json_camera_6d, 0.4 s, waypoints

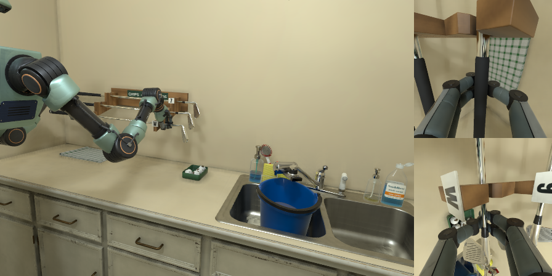R -205 -61 1299, 19 56 81, 27 -82 51, 0, tips 0 -3 141, 12 1 144, -12 1 144. L -763 -127 1483, 19 56 81, -27 82 -51, 0, tips 0 3 142, 12 0 144, -12 -1 143. Base. Camera 510, 6 -98 -21
{"right": {"position": [-0.205, -0.061, 1.299], "rotation": [-0.945, -0.121, 0.303, 0.267, -0.820, 0.507], "gripper": 0.000, "thumb": [0.000, -0.003, 0.141], "index": [0.012, 0.001, 0.144], "middle": [-0.012, 0.001, 0.144]}, "left": {"position": [-0.763, -0.127, 1.483], "rotation": [0.945, 0.122, -0.304, -0.269, 0.819, -0.508], "gripper": 0.000, "thumb": [0.000, 0.003, 0.142], "index": [0.012, 0.000, 0.144], "middle": [-0.012, -0.001, 0.143]}, "base": [0.000, 0.000, 0.000]}

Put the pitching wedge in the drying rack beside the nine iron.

{"right": {"position": [-0.206, -0.063, 1.299], "rotation": [-0.947, -0.121, 0.297, 0.267, -0.811, 0.520], "gripper": 0.000, "thumb": [0.000, 0.014, 0.131], "index": [0.012, -0.011, 0.137], "middle": [-0.012, -0.011, 0.137]}, "left": {"position": [-0.763, -0.127, 1.482], "rotation": [0.945, 0.121, -0.305, -0.271, 0.811, -0.518], "gripper": 0.000, "thumb": [0.000, 0.004, 0.142], "index": [0.012, 0.000, 0.144], "middle": [-0.012, -0.002, 0.144]}, "base": [0.000, -0.001, 0.000]}
